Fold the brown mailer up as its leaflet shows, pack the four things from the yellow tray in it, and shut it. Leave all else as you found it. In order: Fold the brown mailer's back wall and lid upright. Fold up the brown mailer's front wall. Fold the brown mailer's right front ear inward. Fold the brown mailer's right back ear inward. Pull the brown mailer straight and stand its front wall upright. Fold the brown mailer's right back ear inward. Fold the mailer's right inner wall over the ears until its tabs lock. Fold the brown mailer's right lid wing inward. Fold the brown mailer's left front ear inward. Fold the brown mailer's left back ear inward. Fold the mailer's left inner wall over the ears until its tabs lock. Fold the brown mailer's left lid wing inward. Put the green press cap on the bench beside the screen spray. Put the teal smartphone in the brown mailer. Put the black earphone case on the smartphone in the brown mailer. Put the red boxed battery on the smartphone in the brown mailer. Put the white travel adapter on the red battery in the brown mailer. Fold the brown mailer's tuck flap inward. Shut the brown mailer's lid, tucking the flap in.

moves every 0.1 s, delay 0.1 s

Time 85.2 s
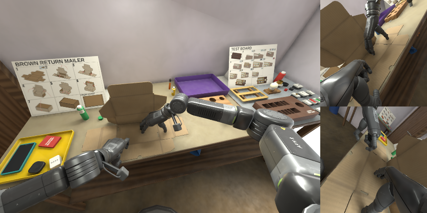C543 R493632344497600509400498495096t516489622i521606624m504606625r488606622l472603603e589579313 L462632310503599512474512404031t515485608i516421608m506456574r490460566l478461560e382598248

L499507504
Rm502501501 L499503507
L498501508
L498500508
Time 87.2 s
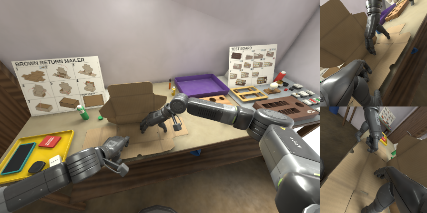C543 R493632344497600509400498496096t516489622i521606624m504606625r488606622l472603603e589579313 L461631313503599511474512404033t517487609i516421608m506456574r490460566l478461560e382597249

L499487509t497496498
L499493507
Rm503500500 Lt496495498
Lt496495497
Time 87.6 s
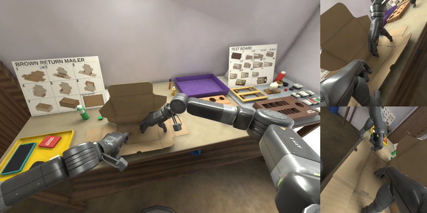C543 R493632344497600509400498496096t515489622i521606624m504606625r488606622l472603603e589579313 L461627315503599511474512404033t517487609i516421608m506456574r490460566l478461560e382595252

hold
Rm503500501 Lt496495497
hold
hold
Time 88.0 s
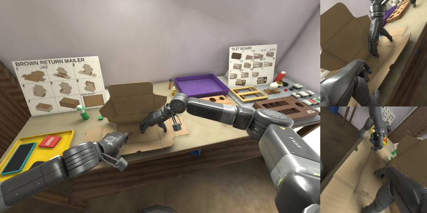C543 R494632344498600509400498496096t516489622i521606624m504607624r488606622l472603603e589579313 L461627315503599511474512404031t516485608i516421608m506456574r490460566l478461560e382595252

hold
Rm503500502
hold
hold
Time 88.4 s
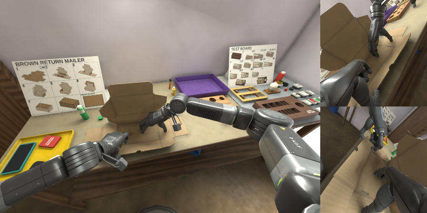C543 R493632344498600509400498496096t516489622i521606624m504607625r488606622l472603603e589579313 L461627315503599511474512404031t516485607i516421608m506456574r490460566l478461560e382595252

Rm504499502 Lt497497498
hold
hold
hold
hold
hold
hold
Lt498498499
hold
hold
hold
hold
hold
Rm504499501
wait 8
Rm503499501
hold
hold
hold
hold
hold
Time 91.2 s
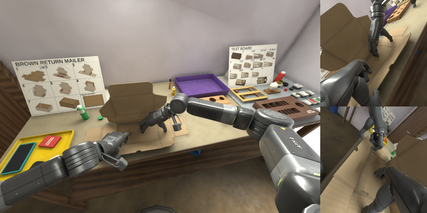C543 R493632344498600509400498496096t516489622i521606624m504606625r488606622l472603603e589579313 L461627315503599511474512404031t516485608i516421608m506456574r490460566l478461560e382595252

hold
hold
hold
Lt498497499
hold
hold
Lt498497499
hold
hold
hold
hold
Rm503498501
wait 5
Rm504498502
L499499506
L497493512
L496487519
L494483528
L493484533t497496498
